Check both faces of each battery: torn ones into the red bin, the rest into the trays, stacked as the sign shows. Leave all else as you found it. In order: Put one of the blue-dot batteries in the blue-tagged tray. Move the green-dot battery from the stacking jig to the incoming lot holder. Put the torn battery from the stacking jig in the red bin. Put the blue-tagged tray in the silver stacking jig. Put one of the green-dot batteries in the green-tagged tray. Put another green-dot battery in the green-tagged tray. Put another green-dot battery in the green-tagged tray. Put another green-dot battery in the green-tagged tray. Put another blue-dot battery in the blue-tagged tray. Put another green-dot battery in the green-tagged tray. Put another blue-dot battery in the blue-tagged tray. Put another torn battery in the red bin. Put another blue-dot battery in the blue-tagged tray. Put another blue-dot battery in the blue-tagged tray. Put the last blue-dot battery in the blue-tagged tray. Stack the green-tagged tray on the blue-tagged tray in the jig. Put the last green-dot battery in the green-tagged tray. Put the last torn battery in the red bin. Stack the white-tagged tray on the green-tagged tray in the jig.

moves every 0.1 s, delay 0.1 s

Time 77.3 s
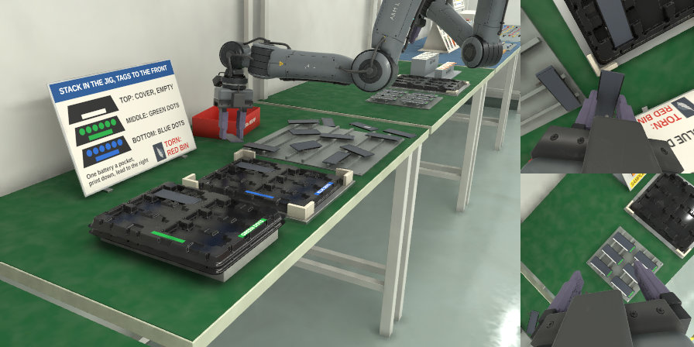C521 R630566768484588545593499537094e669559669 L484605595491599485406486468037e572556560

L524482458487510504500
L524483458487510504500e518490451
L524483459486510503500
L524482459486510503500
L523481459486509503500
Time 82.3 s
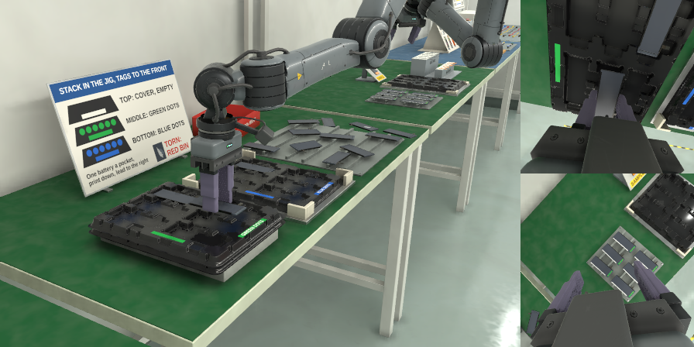C521 R630566768484588544593499537094e669559669 L481602474499600499548501588037e551535526

L498501498
hold
hold
hold
L500505500500501500500
L500509500
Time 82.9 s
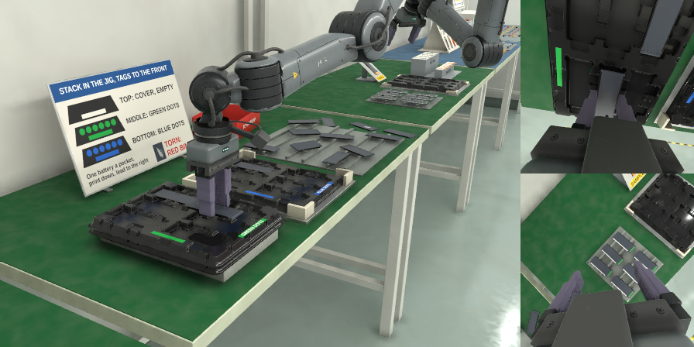C521 R631566768484588545593498537094e669559669 L481603473500600500550500586037e549531523

L500510500
L500509500
L500508500
L500506499
L500503500
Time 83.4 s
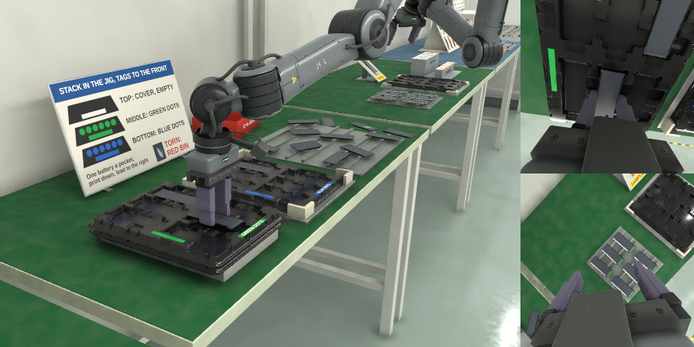C521 R631566768484588545593498537094e669559669 L481608473500600500551500586037e549530522

L500501500500500500510
L500501501500500500507
hold
L500500500
hold
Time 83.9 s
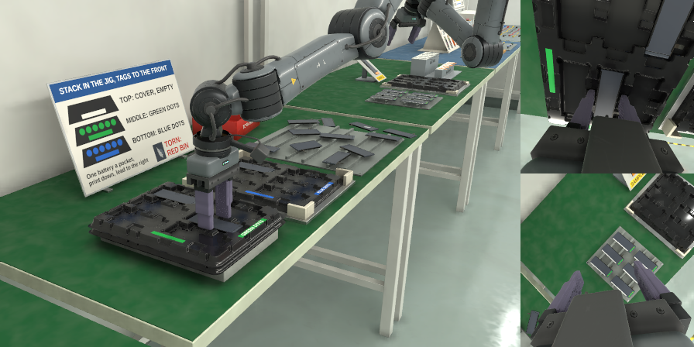C521 R631565768484588545593498537094e669559669 L481609473500600500551500586044e549530522

hold
hold
hold
L500492502
L500485507500499500506
L502487522500496500500
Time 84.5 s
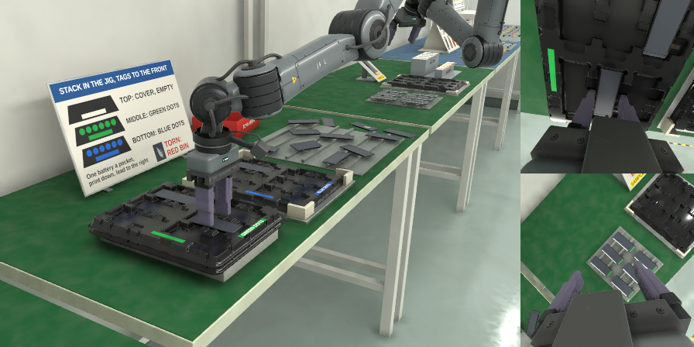C521 R631566768484588545593498537094e669559669 L481606474500600500551500586044e549531522

L504493539501494501500
L505499549501493501500
L504502552501492501500
L503503553501492501500
L504504553501492501500
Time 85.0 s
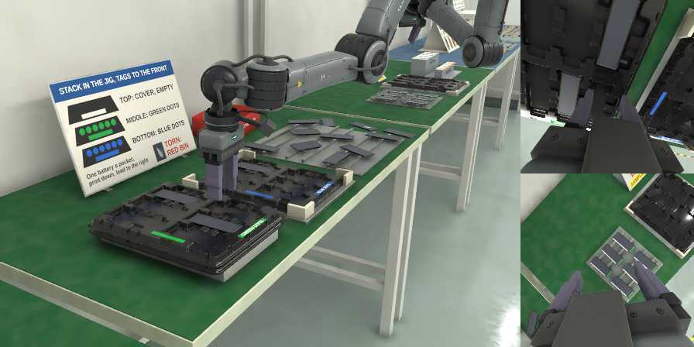C521 R630566768484588545593498537094e670559669 L483604500497600501538501593050e555548546

L504504552501492501500
L504504552501493501500
L504504551502493501500
L504504551502492501500
L504504552501492501500
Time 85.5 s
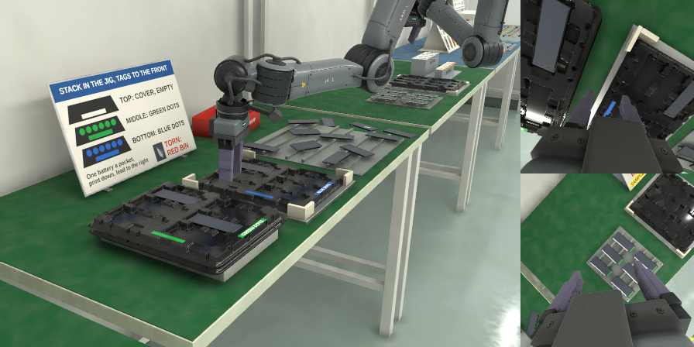C521 R631566768484588545593498537094e670559669 L485606526495600502525499597050e562554563

L505504552501492501500
L506503551502492501500
L507503550502493501500
L509503550501493501500e521503515
L512503550501492501500
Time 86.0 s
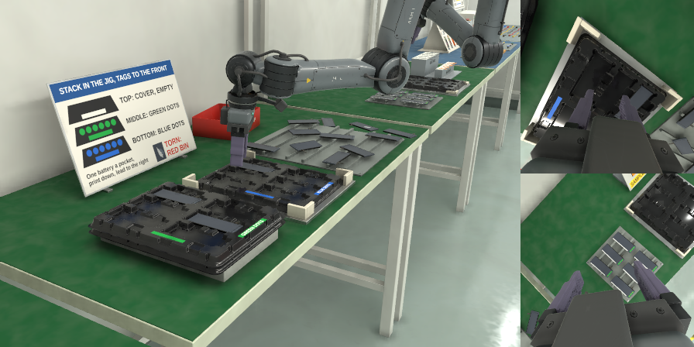C521 R630566768484588545593498537094e670559669 L489607555493600503510498599050e575557576

L513502550502492501500
L515502550502493501500
L517502548502493501500
L519501547502492501500
L520501547502493501500
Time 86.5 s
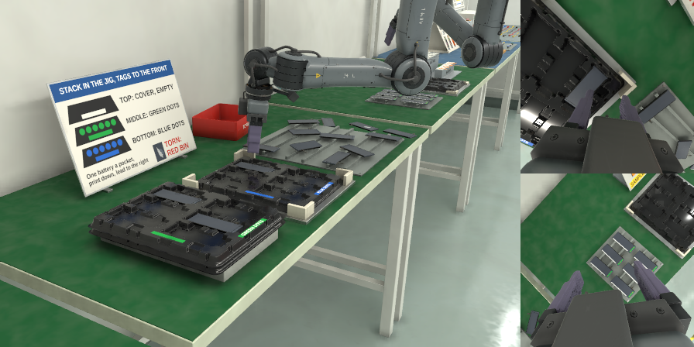C521 R631565768484588545593498537094e670559669 L499608585490599504494495600050e592559577

L522501547501493501500
L524500545501493501500
L525500544502493501500
L526500544502493500500
L526500544502493500500
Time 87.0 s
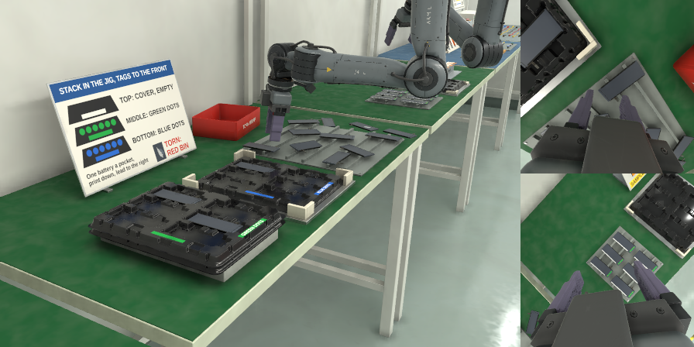C521 R631566768484588545593498537094e669559669 L513608610487599505480493598050e598558567

L526500544502493501500
L527500544502493501500
L528500544502493501500
L527499544502494501500
L526499543502494500500
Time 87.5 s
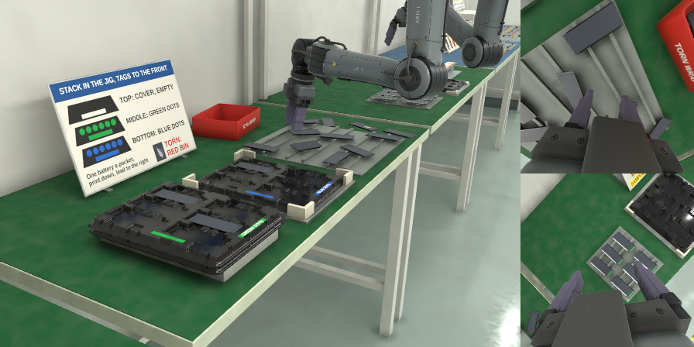C521 R631566768484588545593498537094e669559669 L527608632485599506468490594050e592558559

L525500541502493500500
L521500534502495500500
L514500523502497500500
L508499513
L503500505
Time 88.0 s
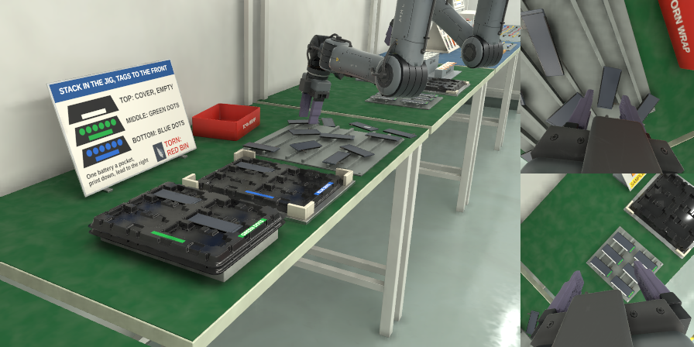C521 R631565768484588545593498537094e670559669 L538608650484598507459487590050e582558563

L500500501500500500500
hold
L500500500
hold
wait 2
L495505499501500498500
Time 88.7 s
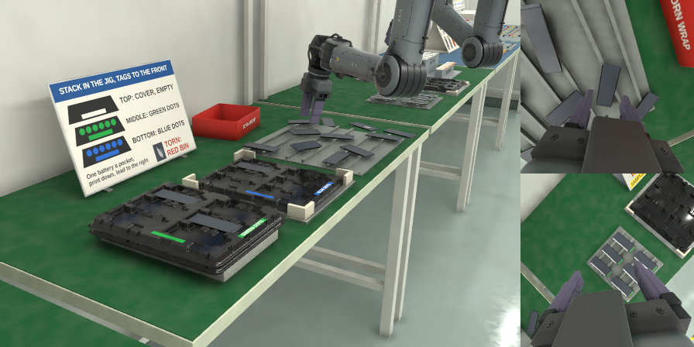C521 R631565768484588545593498537094e669559669 L538608651484598507459487590050e582558563

L491512498502500496500
L492517499502501496500
L495520500
L497517500500500499500
L497511500
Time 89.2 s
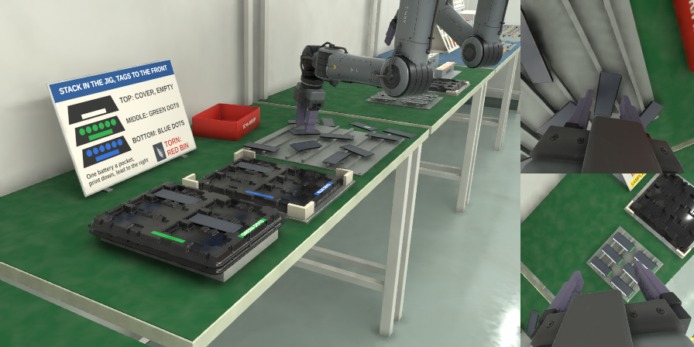C521 R631566768484588545593498537094e669559669 L535617650489599509459487590050e586559567

L499506501
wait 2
L499500500500500500460
L500500500500500500460
L500500500500500500460
hold
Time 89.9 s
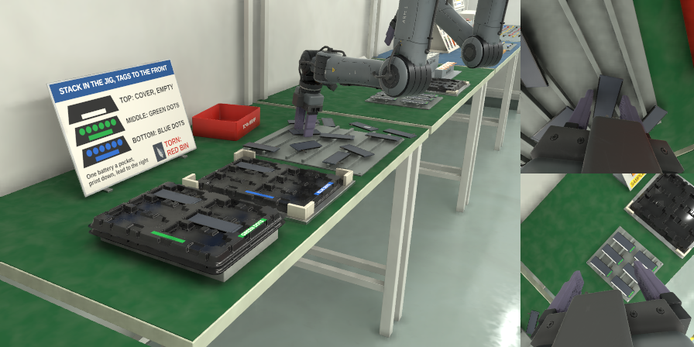C521 R631565768484588545593498537094e669559669 L534618651489599509459487590050e586559567

hold
L500500500500500500463
hold
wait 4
L500491500
L500481499
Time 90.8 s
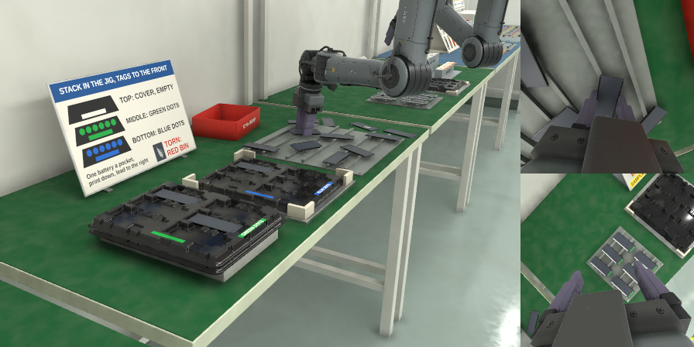C521 R631566768484588545593498537094e669559669 L534617650489599509459487590037e586559567

L500472496499501501500
L500467490498501501500
L498470476494503501500e505500493
L495477463491505502500e504499486
L493483453489506504500e501498478
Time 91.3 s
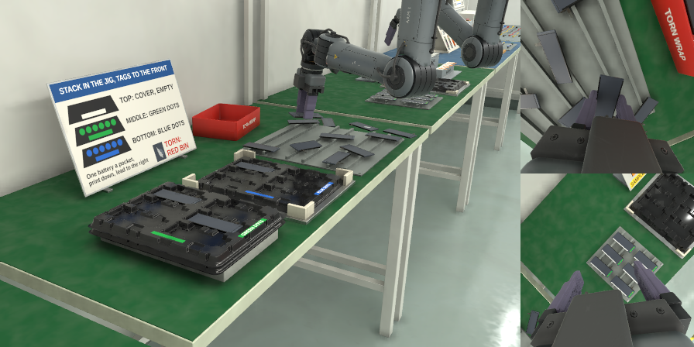C521 R631565769484588545593499537094e669559669 L533602640487599502464493593037e588559563

L493488449487507504500e500497473
L493490448487507503500e499495472
L493491448487507502500e499494471
L493491447486507502500e499493470
L493491448486507502500e499492470
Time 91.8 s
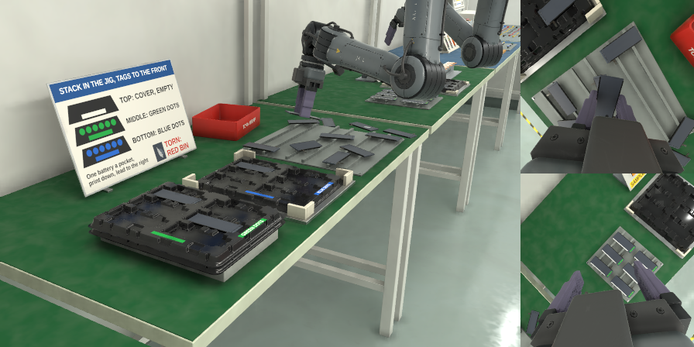C521 R631566768484588545593499537094e669559669 L529596614480597483476512596037e588557551

L493490448487506502500e500490470
L493490448486506502500e501488470
L493490448486506501500e500486470
L492490448486506501500e500485469
L493490448486506501500
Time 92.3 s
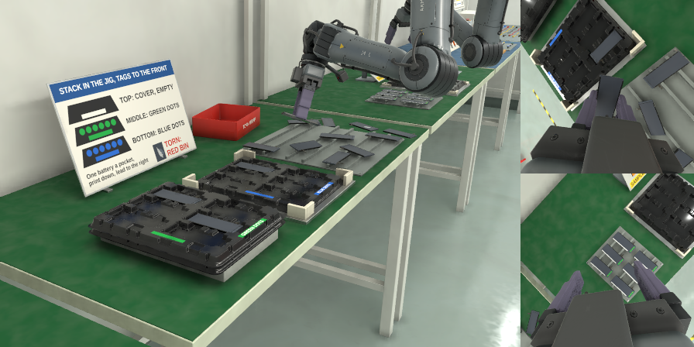C521 R631566768484588544593499537094e669559669 L525590582473587460488539591037e589549530

L493490448486506500500
L493489449486506500500
L493489449486505500500
L493489449486505500500
L494490452487505499500
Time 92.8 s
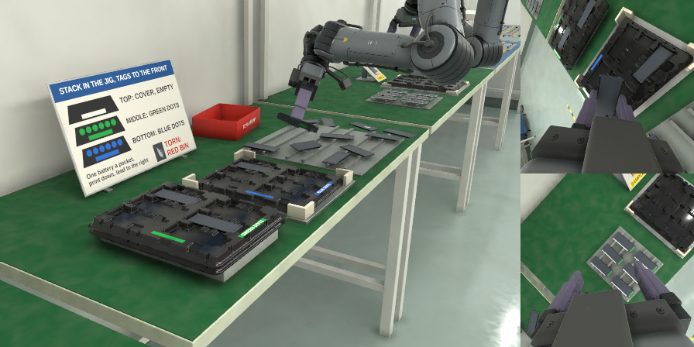C521 R631565768484588545593499537094e669559669 L521584553467574441497562579037e588536512

L495492462490503499500
L497494474492502500500
L498496485495501500500
L499499494
L500500499
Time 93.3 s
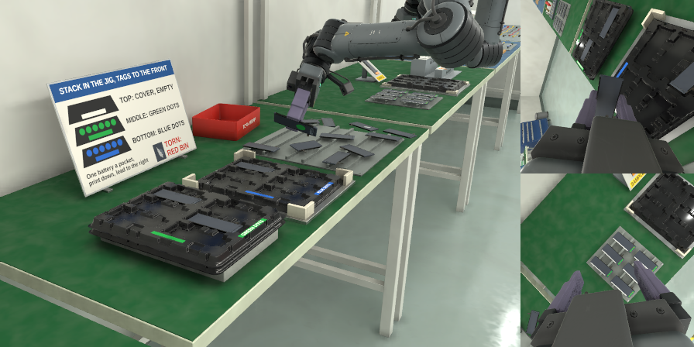C521 R630566768484588545593499537094e669559669 L519581540465566434500571571037e588528505

hold
L500500500
hold
L500501499
L496503493502501498500
L491506486505503495500
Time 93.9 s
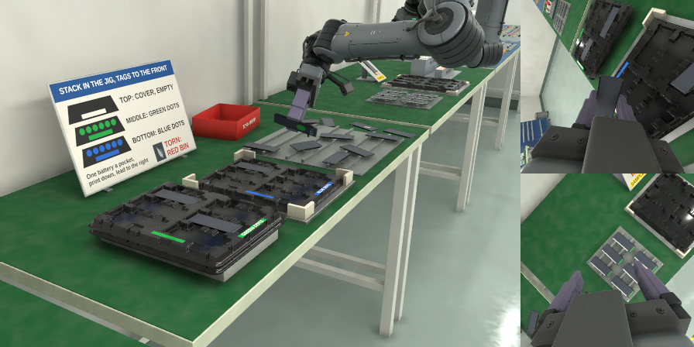C521 R631565768484588545593498537094e669559669 L518582540465567434501571571037e589528505

L486510477508504492500
L482512470510504490500
L479513466511505490500
L478513464512506490500
L478513463512507490500
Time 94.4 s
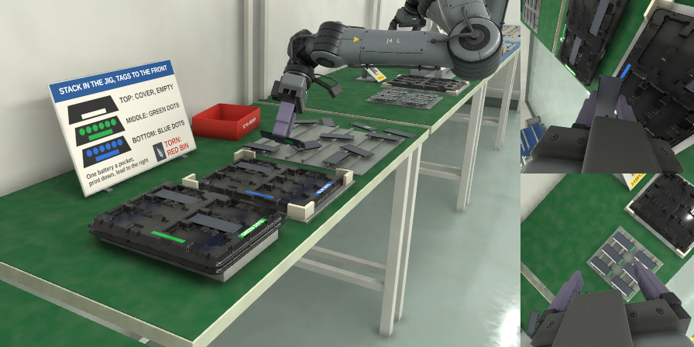C521 R631566768484588545593498537094e669559669 L509588524474583450518555581037e607545526

L479515465512507490500
L479514465512506490500
L478514464513506490500
L478513465513507490500
L478512465513507491500
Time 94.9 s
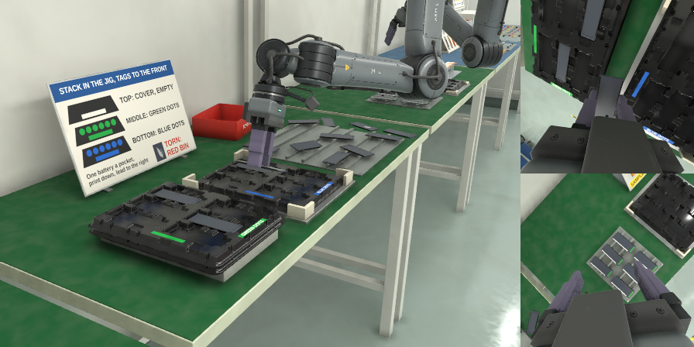C521 R630565769484588545593499537094e669559669 L497596505487596475537528588037e578556553

L479511465513507492500
L480510468512507493500
L484506475509505495500
L489503483506503496500
L495502492503502498500
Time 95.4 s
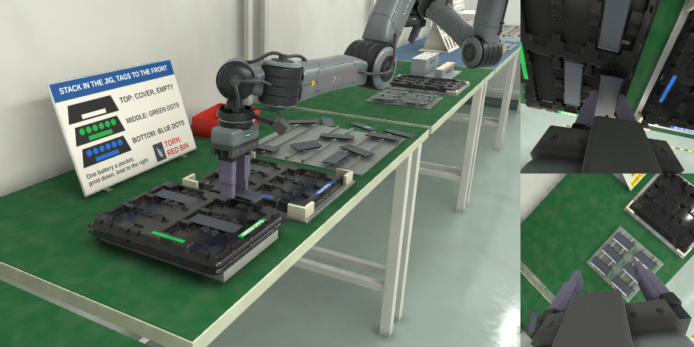C521 R630566768484588544593499537094e669559669 L488602489498600497549504587037e558548542

L498501497
L500501499501500500500
hold
hold
hold
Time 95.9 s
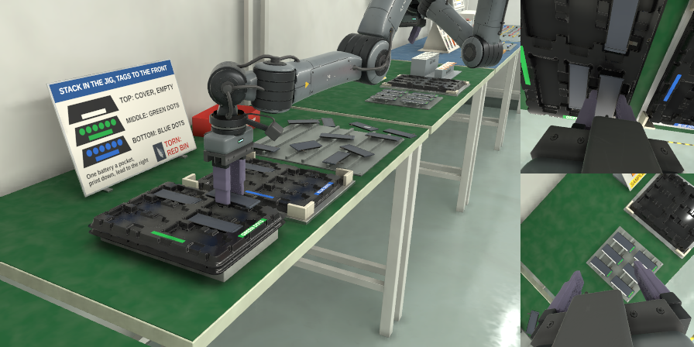C521 R631566768484588545593498537094e669559669 L487603487500600500551500586037e555545539

hold
L499503500499500498500
L499507500498500497500e500496491
L500508500498500497500
L501509500498500497500
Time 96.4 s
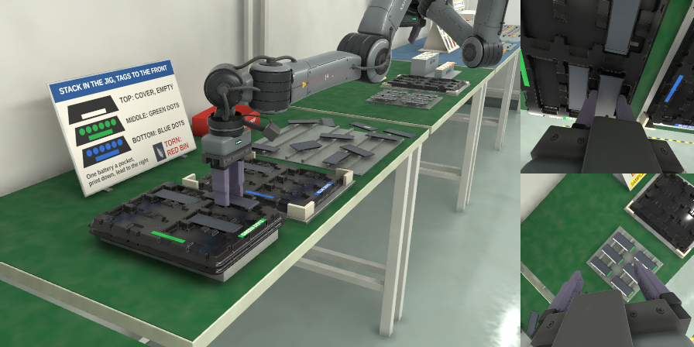C521 R630566768484588545593499537094e669559669 L486605487503600498551500586037e555544536

L500508500
L500507500
L500504500
L500502500500500500510
L500501500500500500507
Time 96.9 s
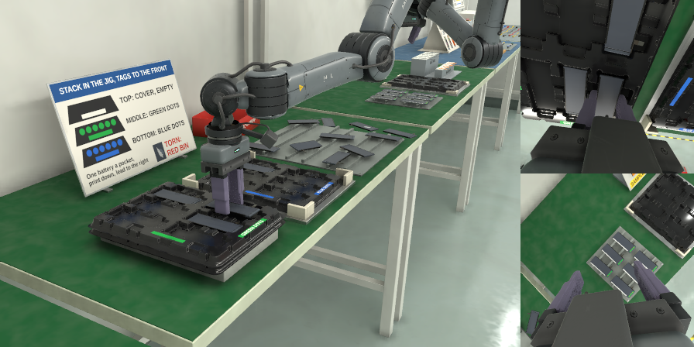C521 R631566768484588545593498537094e669559669 L487608487505600497551500586037e556543535

hold
hold
hold
hold
hold
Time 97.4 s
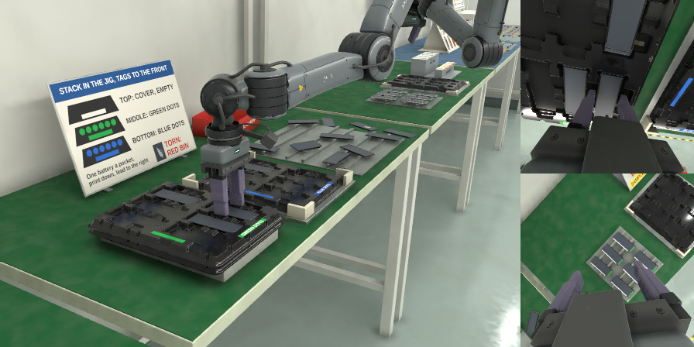C521 R631566768484588545593498537094e669559669 L487608487505600497551500586044e556543534

hold
L500493500
L500486500500500500506
L499484500
L500486500
L500491500
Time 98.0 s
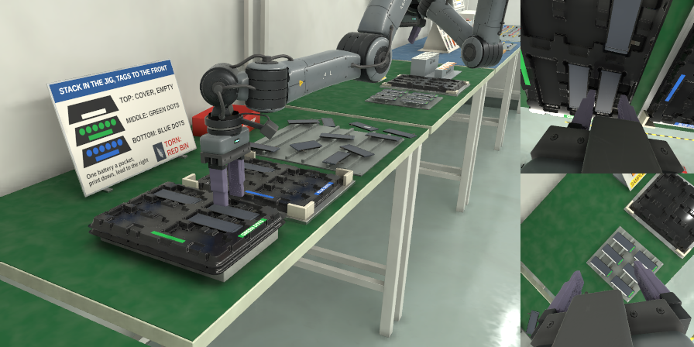C521 R630566768484588545593498537094e669559669 L486602487505600497551500586044e554544537

hold
hold
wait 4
L499499500499502500500
L498499501498504499500
L496498502497505499500
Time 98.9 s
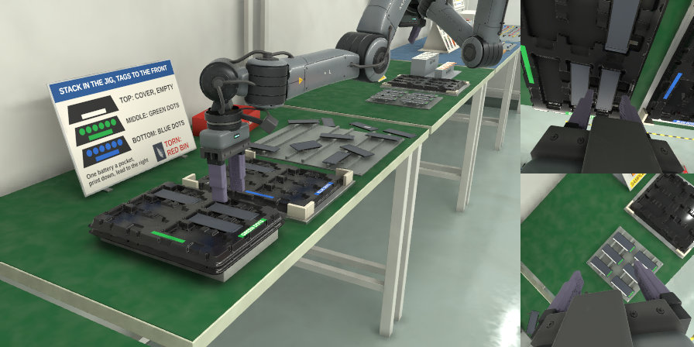C521 R631566768484588545593498537094e669559669 L486601487505600496553501585050e554543537

L494497504495507499500e505504503
L493497507494510498500e508506505
L492498512493512498500e508506504
L490498515492514498500e509506503
L488498520492517498500e511506504
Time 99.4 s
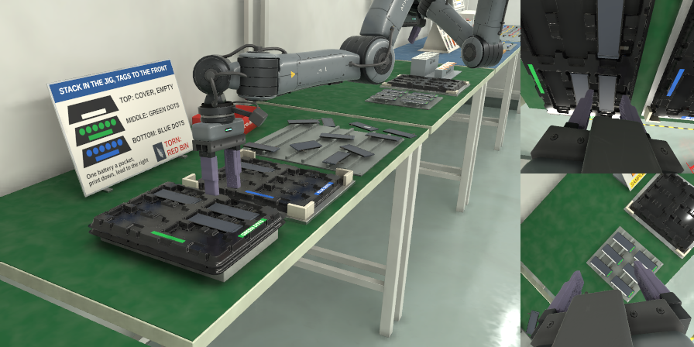C521 R631565768484588545593498537094e669559669 L483600490507599485565507576050e557545538

L487499527492519498500e512506504
L488501535492521498500e514507505
L490503543493523497500e515508505
L492506552494524497500e516508506
L496508560496525498500e518508506
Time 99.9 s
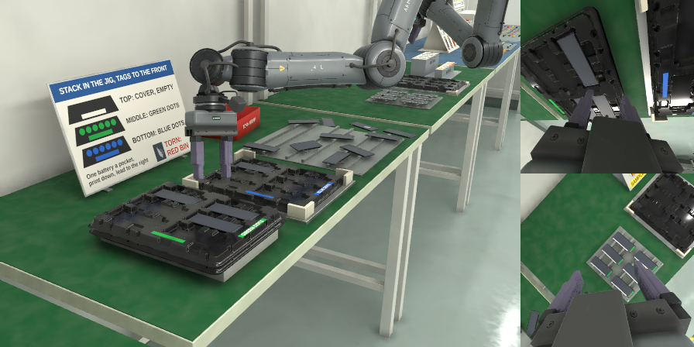C521 R631566768484588545593498537094e670559669 L476600510501594467591513540050e566550541

L503511566497527498500
L510512571499527498500
L518513575500527498500
L525513578502527497500e522506505
L533513578504526497500e522505505
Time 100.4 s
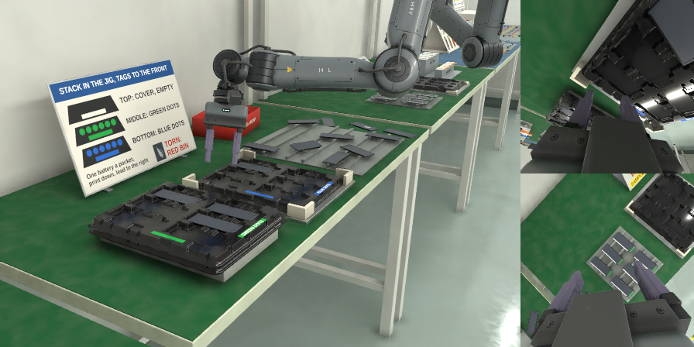C521 R630566768484588545593498537094e670559669 L482606549487593467599510489050e577554544

L542512580506526496500e523504506
L546509574506524496500e522503505
L547505566507522497500e521503504
L549503559507520496500e521502504
L549501553507517496500e520501504
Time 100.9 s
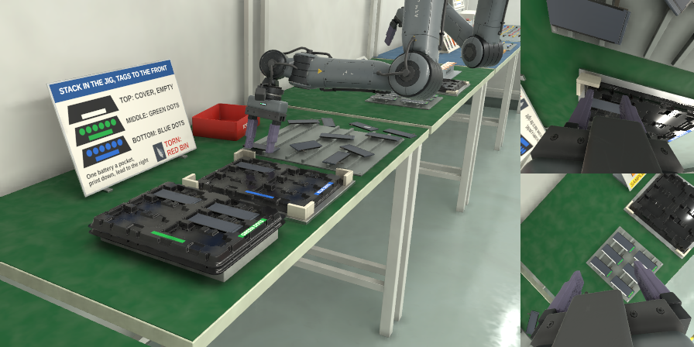C521 R630566768484588545593498537094e669559669 L506611589482597485584508447050e589555545

L545498545507515496500e517501504
L541496538507513497500e515501504
L536496530506510497500e513500503
L529496523505508497500e511500503
L521497516504506498500e508500503
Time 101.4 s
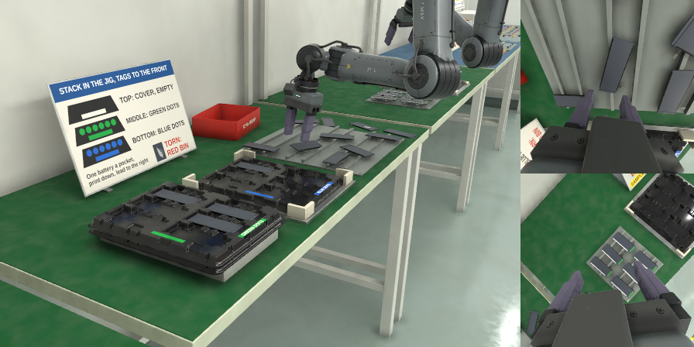C521 R631565768484588545593498537094e669559669 L529609611486599501569510428050e596555546

L512498510502503499500e505500502
L505499504e503500501
L501500500e501500501
Le501501501
hold
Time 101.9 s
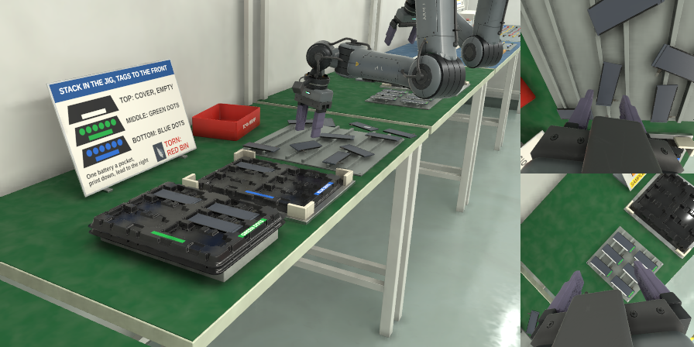C521 R630565768484588545593498537094e669559669 L534608614488599504566512426050e597555547

hold
L499505500501501501500
L498512500503501503500
L499516501503501504500
L499518500503501504500
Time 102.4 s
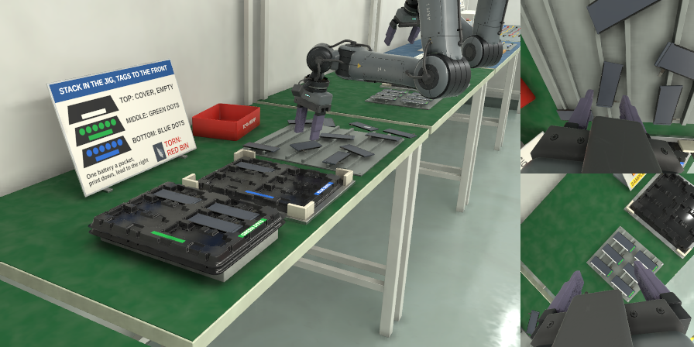C521 R630566768484588545593499537094e669559669 L533612615485599507565515426050e607555553

L496515499502501504500
L498511500
L498507500
hold
hold
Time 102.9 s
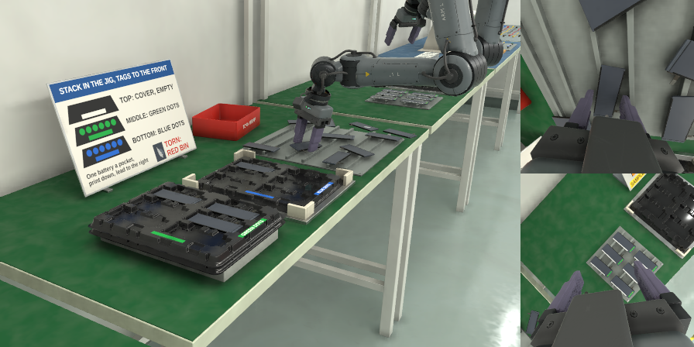C521 R630566768484588545593498537094e669559669 L532618615481598510563519425050e614554559

L500500500500500500460
L500500500500500500460
L500500500500500500460
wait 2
L500500500500500500460
hold
